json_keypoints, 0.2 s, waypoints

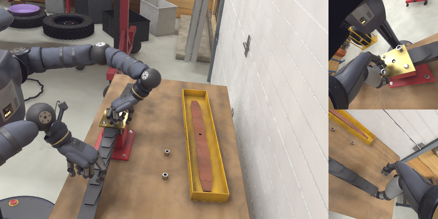R 493 -287 200, 0 0 -100, 100 0 0, 61, tips 15 9 125, 24 85 126, 6 85 126, -10 40 66, -22 39 60. L 520 77 145, 0 0 -100, 96 26 0, 32, tips 15 -23 125, 23 -71 126, 6 -70 125, -10 -40 66, -22 -39 60. Base. Camera 731 -982 892, -4 85 -53, 99 10 8
{"right": {"points": [492.8, -287.3, 320.1, 452.0, -287.4, 200.2, 533.4, -287.5, 200.1], "thumb": [15.1, 8.6, 124.5], "index": [23.9, 85.0, 125.6], "middle": [6.3, 84.9, 125.6], "ring": [-10.1, 40.3, 65.7], "little": [-21.7, 38.8, 59.7]}, "left": {"points": [519.2, 77.4, 264.7, 544.9, 83.9, 144.8, 494.6, 70.2, 144.6], "thumb": [14.9, -23.4, 124.5], "index": [23.3, -70.7, 125.6], "middle": [6.4, -70.4, 125.2], "ring": [-10.0, -40.0, 65.9], "little": [-21.7, -39.2, 59.7]}, "base": [0.0, 0.0, 0.000]}

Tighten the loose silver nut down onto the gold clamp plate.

{"right": {"points": [492.7, -287.4, 320.1, 451.9, -287.6, 200.2, 533.4, -287.6, 200.1], "thumb": [15.2, 8.8, 124.5], "index": [23.7, 84.5, 125.6], "middle": [6.3, 84.7, 125.6], "little": [-21.0, 38.9, 59.1]}, "left": {"points": [519.7, 78.1, 265.6, 544.2, 88.6, 145.7, 496.4, 67.1, 145.5], "thumb": [15.0, -23.1, 124.6], "index": [23.3, -70.9, 125.7], "middle": [6.1, -70.2, 125.2], "ring": [-10.0, -40.0, 66.0], "little": [-21.1, -38.8, 59.2]}, "base": [0.2, 0.0, 0.001]}
